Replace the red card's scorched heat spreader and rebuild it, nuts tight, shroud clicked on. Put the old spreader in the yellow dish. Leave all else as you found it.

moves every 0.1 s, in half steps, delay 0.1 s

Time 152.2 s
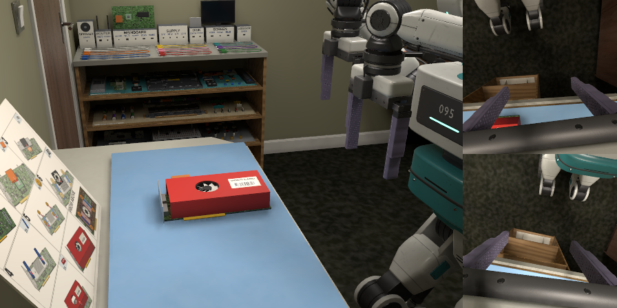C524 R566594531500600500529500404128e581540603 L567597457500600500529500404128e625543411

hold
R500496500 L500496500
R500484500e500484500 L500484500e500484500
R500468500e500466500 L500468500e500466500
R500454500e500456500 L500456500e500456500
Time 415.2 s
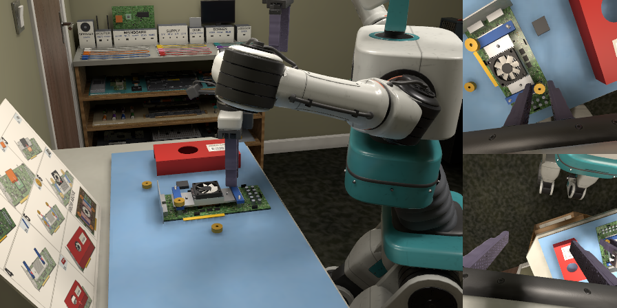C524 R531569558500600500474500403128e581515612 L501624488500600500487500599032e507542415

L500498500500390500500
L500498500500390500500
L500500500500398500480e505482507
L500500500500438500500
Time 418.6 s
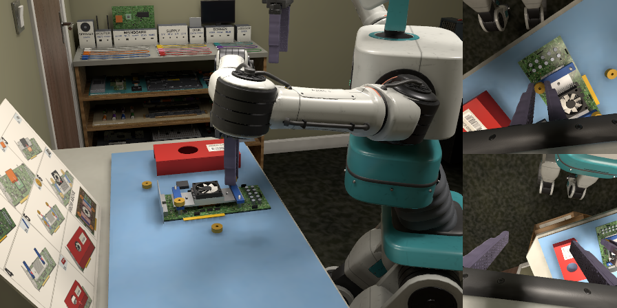C524 R531569558500600500474500403128e581515612 L500624488500600500463500407020e505554413

L502500499500610500500e500504500
L502500499500604500512
L502500499500564500500
L502500499500522500500
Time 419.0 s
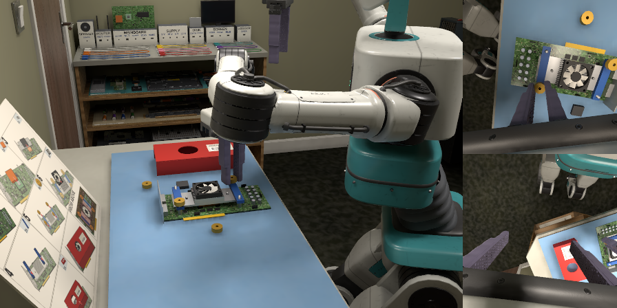C524 R531569558500600500474500403128e581515612 L501624488500600500408500460020e505556413

hold
hold
hold
hold
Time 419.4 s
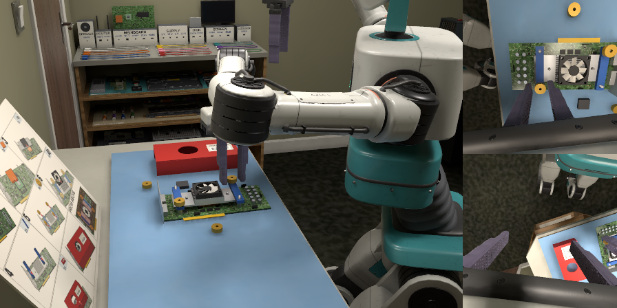C524 R531569558500600500474500403128e581515612 L501624488500600500407500464032e505556413

hold
L498500501500452500500
L498500501500406500500
L500500500500392500500e502488499
L502500499500390500500
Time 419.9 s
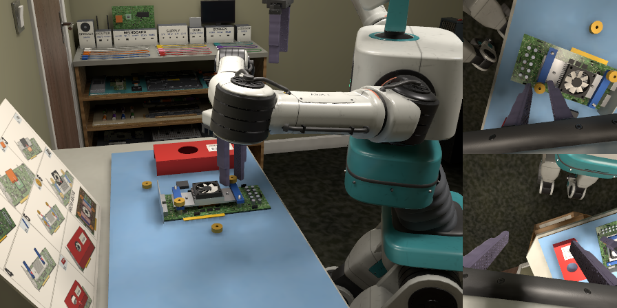C524 R531569558500600500474500403128e581515612 L501624488500600500440500420032e505555413

L500500500500390500500
L500500500500390500500e502488499
L500500500500388500500
L500500500500388500500
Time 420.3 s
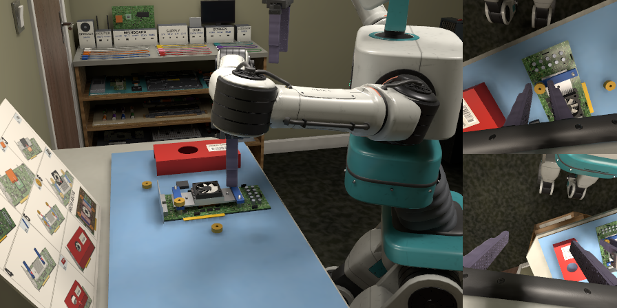C524 R531569558500600500474500403128e581515612 L501624488500600500521500402032e505552413

L500500500502390499500e504488499
L500500500502390499500
L500498500500390500500
L500500500500390500500
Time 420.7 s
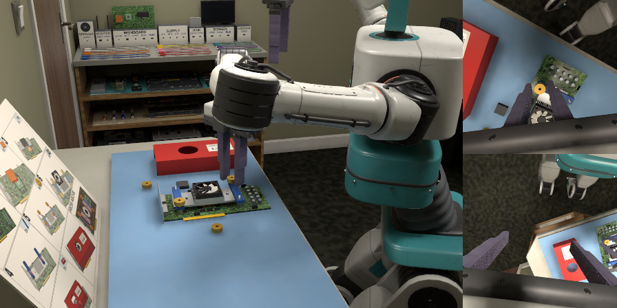C524 R531569558500600500474500403128e581515612 L501624488500600500587500451032e506550413

L500500500500390500500e503488501
L500500500500390500500
L500500500500390500500
L500500500500390500500e504484499
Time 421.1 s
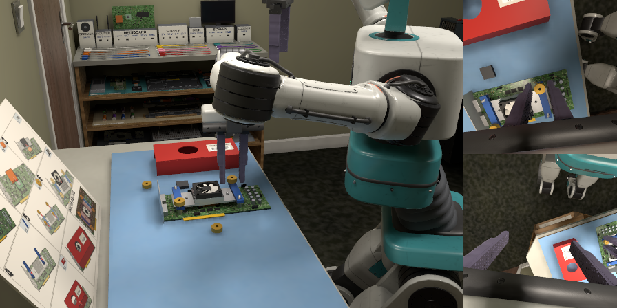C524 R531569558500600500474500403128e581515612 L501624488500600500595500532032e506548414

L500500500500390500500
L500500500500390500500
L500500500500388500500
L500500500500388500500e504484500
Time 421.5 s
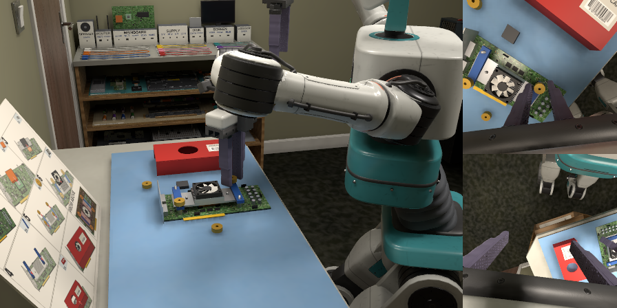C524 R531569558500600500474500403128e581515612 L501624488500600500538500592032e507545414

L500500500500390500500
L500500500500390500500
L500500500500390500500
L500500500500390500500e506480504
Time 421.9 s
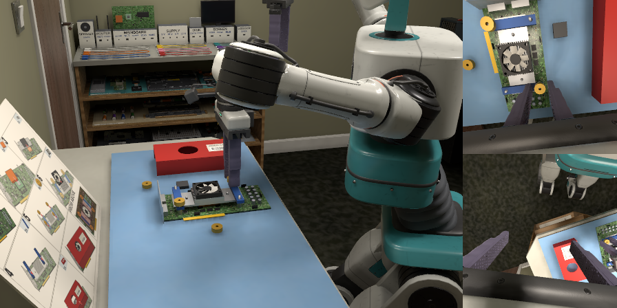C524 R531569558500600500474500403128e581515612 L501624488500600500456500590032e507542414

L500500500500390500500
L500498500500398500480
L500500500500436500500
L500500500
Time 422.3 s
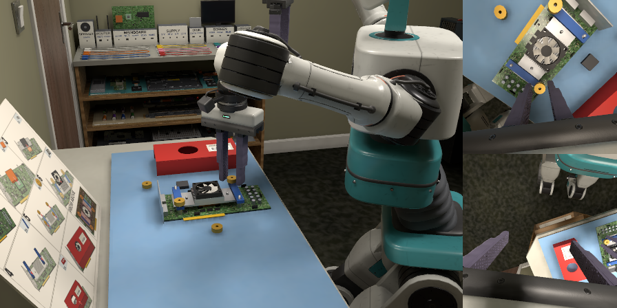C524 R531569558500600500474500403128e581515612 L501624488500600500409500541032e508539415

hold
hold
hold
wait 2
L500500500500546500500
